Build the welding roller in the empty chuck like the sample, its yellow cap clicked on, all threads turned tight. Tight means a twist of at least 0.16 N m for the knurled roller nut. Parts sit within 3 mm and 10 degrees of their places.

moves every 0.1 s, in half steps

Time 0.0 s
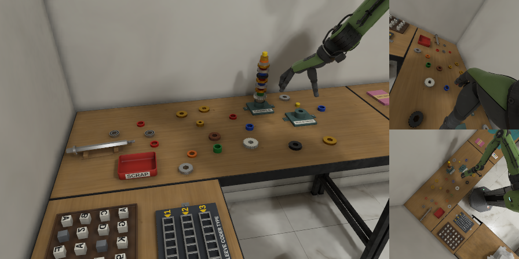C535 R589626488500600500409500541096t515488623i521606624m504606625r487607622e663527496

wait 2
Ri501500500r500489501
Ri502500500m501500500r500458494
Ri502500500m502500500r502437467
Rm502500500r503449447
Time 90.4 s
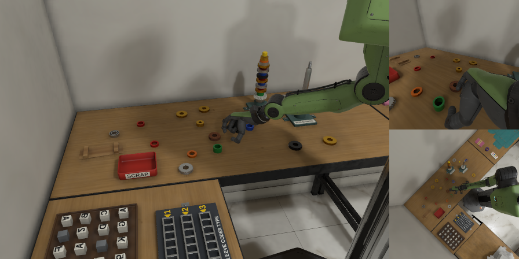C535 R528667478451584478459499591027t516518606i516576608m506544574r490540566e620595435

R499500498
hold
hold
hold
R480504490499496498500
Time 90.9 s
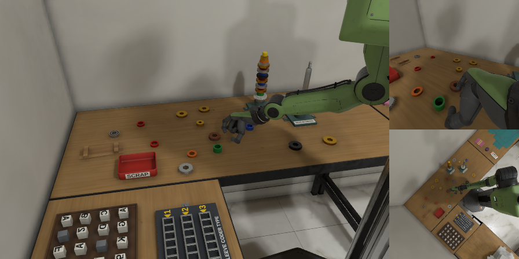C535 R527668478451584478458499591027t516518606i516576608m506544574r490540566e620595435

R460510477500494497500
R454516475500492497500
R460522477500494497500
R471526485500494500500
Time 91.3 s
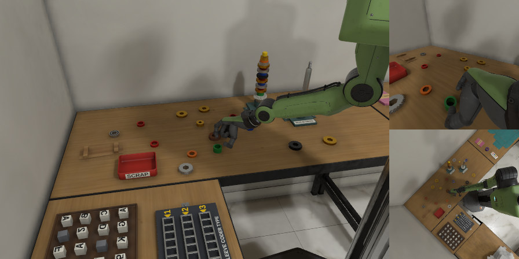C535 R519671473454585476454500589027t516518606i516576608m506544574r490540566e611595434

R482528489500496500500
R492524496
R496518498502498499500
R499514498
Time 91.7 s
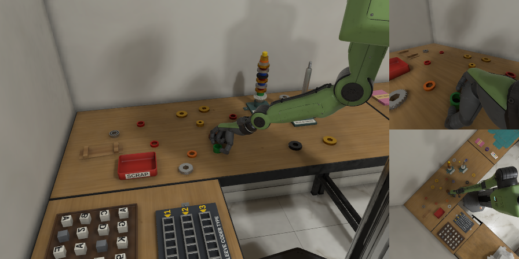C535 R517676472454586476452500588027t516518606i516576608m506544574r490540566e606595435

R500510500
R500506500
hold
R502504499
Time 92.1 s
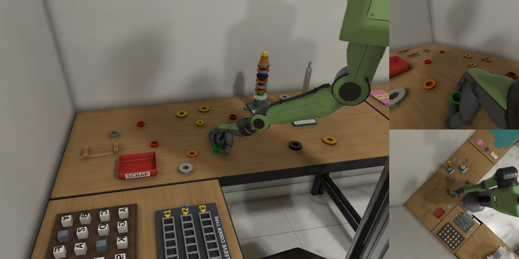C535 R516677472454586476452499588027t516518606i516576608m506543573r490540566e605595436

Rt500504500i500496500
Rt501512500i501488500
Ri501488500
Ri501495500
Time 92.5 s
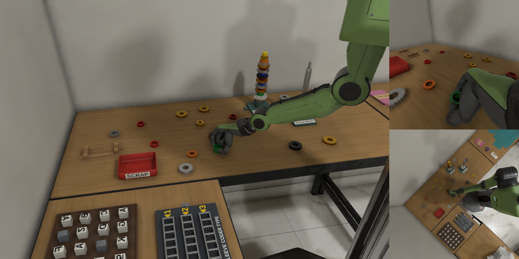C535 R516677472455586476452499588016t516525607i517568609m506543573r490540566e605595436

Rt500496499i500498498
Rt500499498i501495497m500500499r500500498
Rt500504497i501491495m500500497r500500497
Ri501492497m500500497
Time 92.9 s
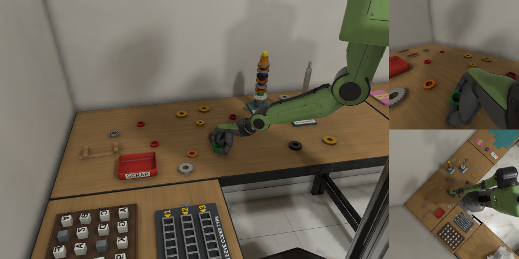C535 R517677472455586476452499588017t516523606i517566607m506543571r490540564e605595436

R500500497t501509497i502491497m500500497r500500497
R500490497t500507498i501491498m500500497r500500497
R500476500t500506498i501492498m500500497
R500464500t500503498i501495498m500500497r500500497
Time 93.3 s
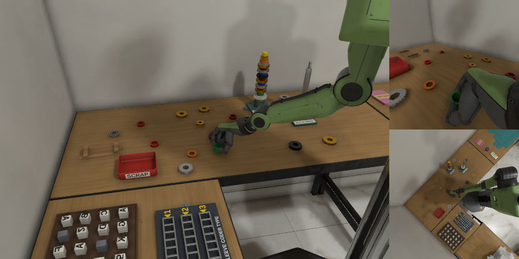C535 R517675471455586476452500588016t517524607i517567608m506543567r490540561e606595435

R500458500t500503498m500500497
R499460498r500501497
R499466498m500501498
R499482498
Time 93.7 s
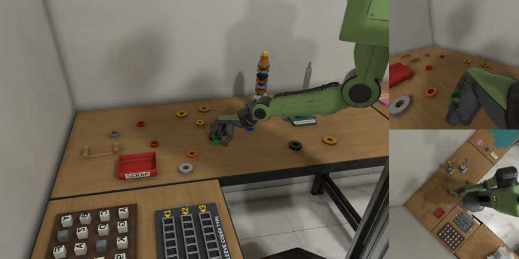C535 R517667472455586476452500588016t517525607i518567608m506544564r490541558e610595432

Ri500494498r500501499
hold
hold
R500498500
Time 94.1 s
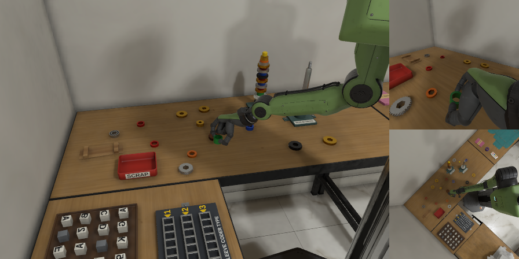C535 R517666471455586476452500588016t517525607i517567608m506544563r490542557e611595432

hold
B500500496
B500500485
B500500468
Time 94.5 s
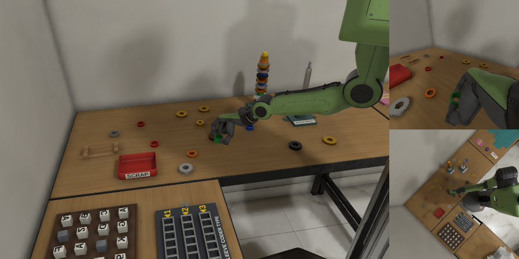C535 R517666472455586476453500588016t517525607i517567608m506544563r490542557e611595432

R501500502 B500500452
B500500440
R503500500 B500500432
B500500429
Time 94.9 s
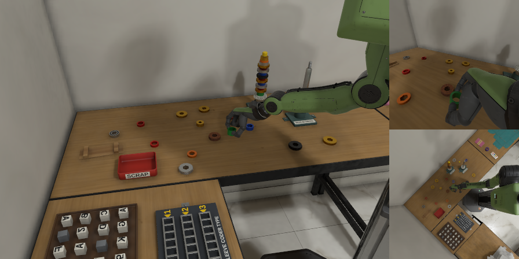C535 R533666486451586484469500595016t517525607i517567608m506544563r490542557e618595430

B500500430
B500500436
B500500446
B500500459
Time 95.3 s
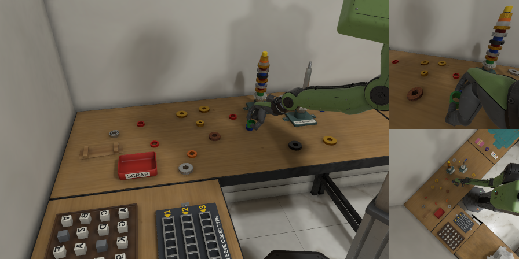C535 R552666498449586494487500599016t517525607i517567608m506544563r490542557e626595427

R498500501 B500500475
hold
R497500500
hold
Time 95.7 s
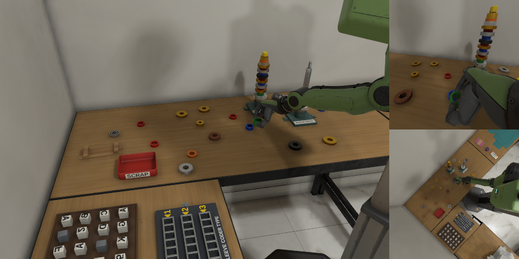C535 R557666500449586496492500600016t517525607i517567608m506544563r490542557e627595426

hold
hold
R515472514501504502500
R532444529502508503500
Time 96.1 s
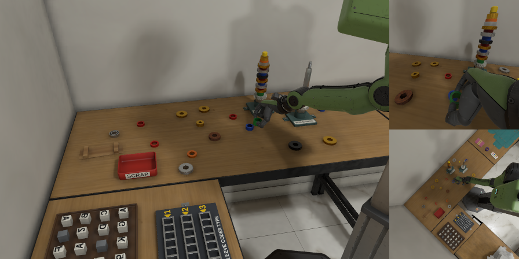C535 R558664501448585497493499600016t517525607i517567608m506544563r490542557e628595425

R543426540504510502500
R545420546504510502500
R542416556504510502500
R537416559504512502500
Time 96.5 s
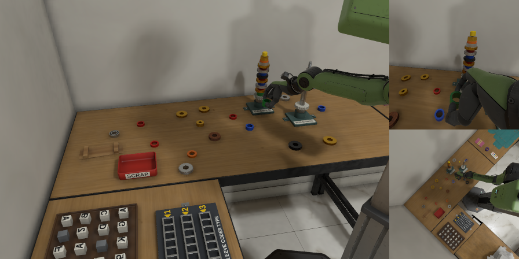C535 R567648511447585503500496600016t517525607i517567608m506544563r490542557e639595428

R535412559503512500500
R533408553502512499500
R535406546502512499500
R541408541502514499500t498502498i501494498r500501500
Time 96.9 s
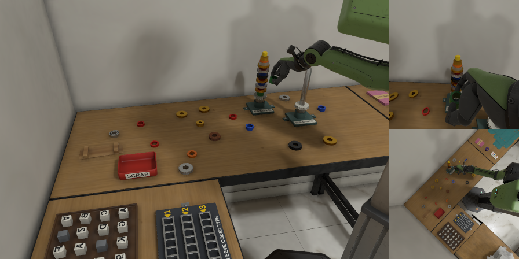C535 R574628522447585509509495599016t517525607i517567608m506544563r490542557e647593437

R551414544502520499500
R561422547501524502500
R570426533499528506500t500503498i501493497
R577432509498532507500t500502499i501494498r500500499
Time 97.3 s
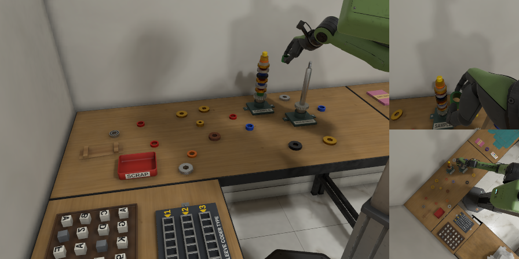C535 R587611531449584518526495596016t516525606i517567608m506544563r490543557e660586449

R582454488492530503500t500503499i501493498
R582480478492528499500t500504498
R568502484493520498500t500505498i501492497
R551516494495512496500t500506497i502491496
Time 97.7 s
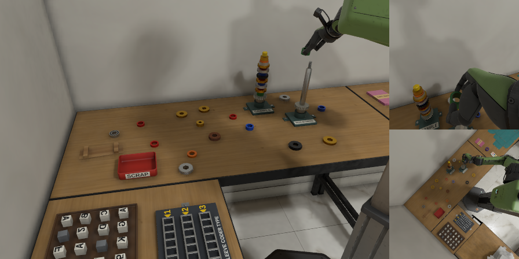C535 R602605528452584524543499590016t516525607i517567608m506544563r490543556e677575453

R531526501t500505498i502492497m500501499
R517528502498498497500t500502498i501494498
R507530500499494498500
R503530498499492498500m500500501
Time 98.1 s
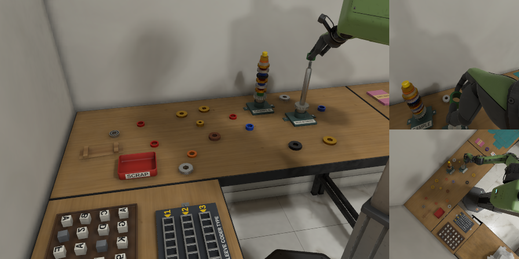C535 R608611528454586523545500590017t516525607i517567608m506545563r490543556e681572452

R502532499500490500500
R500532500500490500500
R498534501500492500500
R498534501500492500500
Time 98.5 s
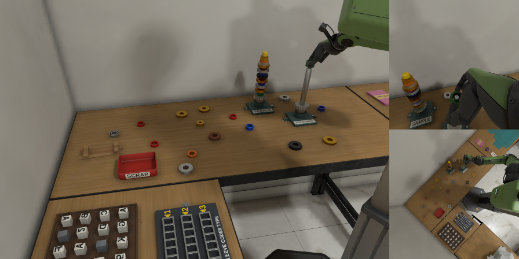C535 R608618528452586520539500592017t516525607i517567608m506545564r490543556e680573449

R500536500500492500500
R500542500500492500500
R500556500500490500500
R500568500500490500500
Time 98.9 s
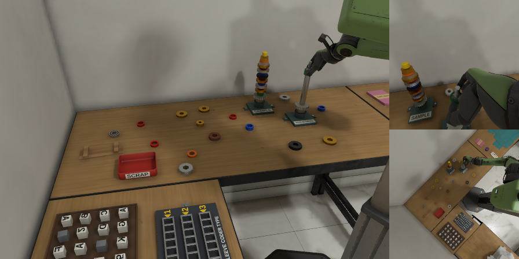C535 R608628528451586517532500595017t516525606i517567608m506545564r490543556e678576446

R500574500500490500500
R500574500500492500500t500503498i501493497
R500576500500494500500t500504498i501492497m500500499
R500576500500494500500i501493497
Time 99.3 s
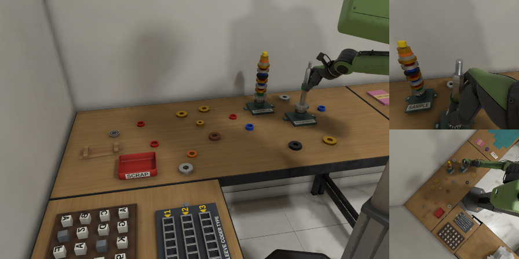C535 R608644527450586514527500596017t517525607i517567608m506545563r490543556e671582442

R500572500i501492497
R500566500500498500500t500505498i502491497
R500552500500498500500t500504498i502492497
R500536500t500505497i502491496
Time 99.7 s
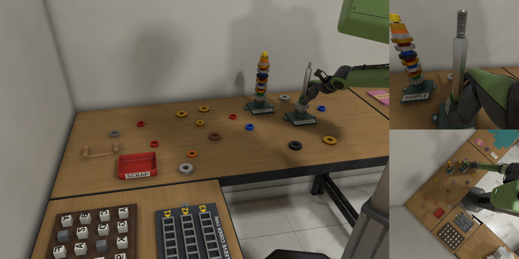C535 R608658527450586512524500597016t516525607i518567608m506545563r490543556e663586441

R500518500t500504498i501492497
Rt500502499i500494498
Rt500503498i500493497
Rt500504498i501492497
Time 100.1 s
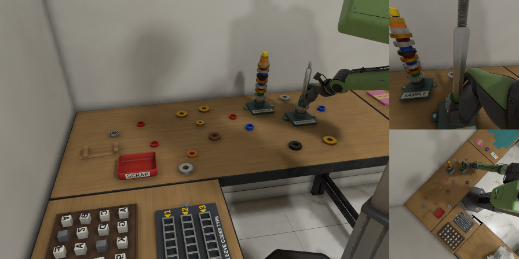C535 R608660527450585512524500597016t517525607i517567608m506545563r490543556e662587441

Ri501494498
Rt500501500i501498500
Rt500499500i500501500
Rt499497500i499502500
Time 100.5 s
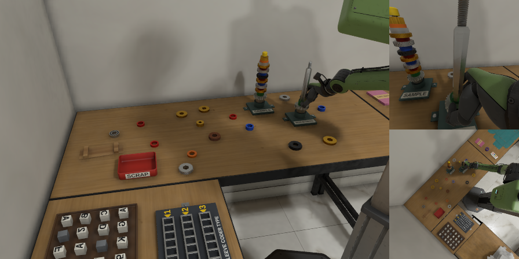C535 R608660527450586512524500597017t517525607i518568608m506545563r490543556e662587441

Rt499496500i499503500
Rt499495500i500504500
Rt500497500i500505500m500499505r500498504
Rm500498507r500499505
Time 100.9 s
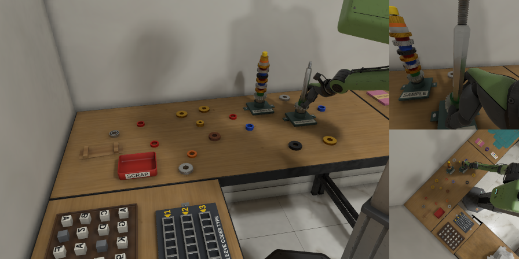C535 R608661527450586512524500597025t516519607i517573608m506544565r490542558e662587441

R503498500t500499500i499504499m500498507r500499505
R520494497t499491507i498511509m500498505r500499506
R542490489t498490510m500500506
R562494476500498500500t499492508m500501504r500499504
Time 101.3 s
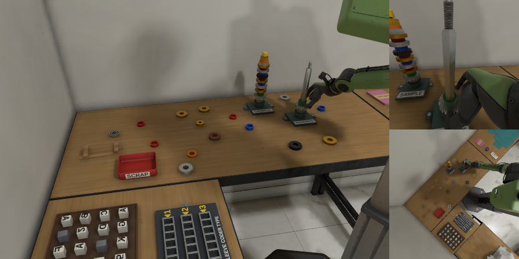C535 R614659526450586512524500597038t515511615i515584617m506543573r490540565e666585441

R571500461500494500500t499496504
R567514442498490501500
R556526425498486501500
R545530413498484501500
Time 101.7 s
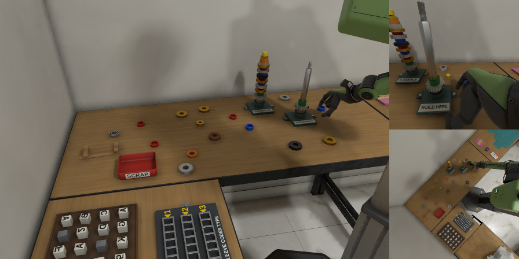C535 R627663512449586508516501599041t514508617i515585617m506544574r490540566e677578435

R538526408500482503500
R536522408500482503500
R534520409500484503500
R531516419500486503500
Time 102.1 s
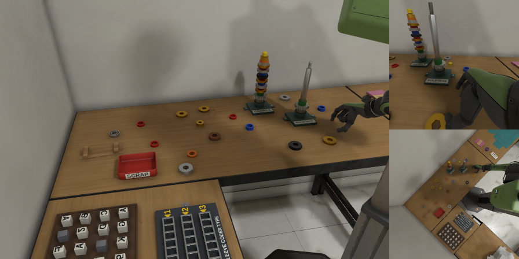C535 R635668493447585501504501600041t514508617i515585617m506544574r490540566e682574426

R525510431501488502500t501500500
R520506447500492500500
R514504462500494500500
R507502480
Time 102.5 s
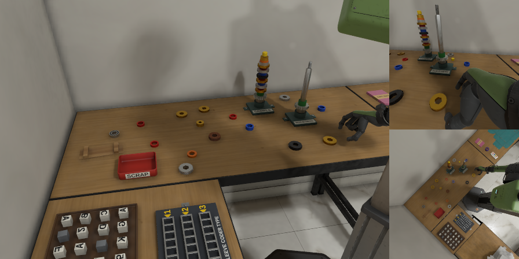C535 R638669483446584499498500600041t515508617i515585617m506544574r490540566e684572421

hold
hold
hold
hold
R476504501500502500500
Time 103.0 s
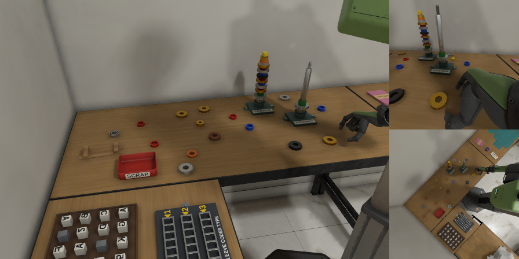C535 R638669483446584498498500600041t515508617i515585617m506544574r490540566e685571420

R452508503502504499500
R445514504502504499500
R457518503500504497500
R473524501
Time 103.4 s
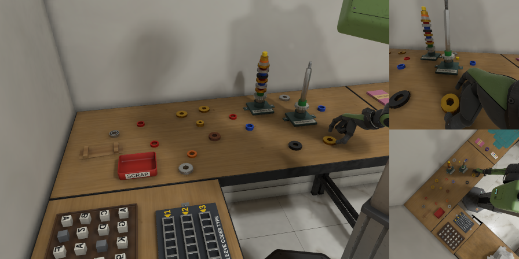C535 R629672483447585500501500600041t515508617i515585617m506544574r490540566e678577418

R484526499499504498500
R493522500
R497516500500502500500t500503496i500497495
R496512501t500503500i500497500
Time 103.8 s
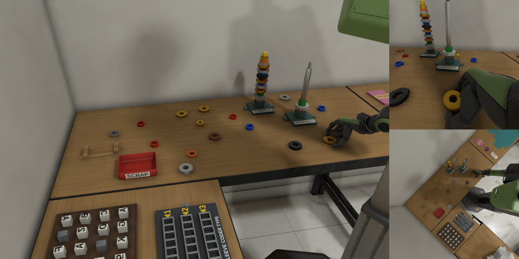C535 R627677483448585501503500600038t515510615i515583615m506544574r490540566e673580418

R496512501t500507499i501494499m500500498r500500498
R497512500t499501499i500499499m500500499r500500501
R497514500t499505499i501495498m500500499r500500499
Rt499509499i501492498m500500497r500500497
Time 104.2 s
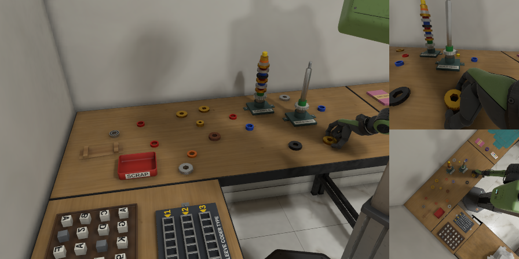C535 R626678483447585502503500600035t517512613i516580614m506544573r490540566e672581418

R498508504t499512499i501489497r500500497
R498498504m500500497r500500497
R498484504500498500500m500500497r500500497
R500466503500496500500t500508498m500500497
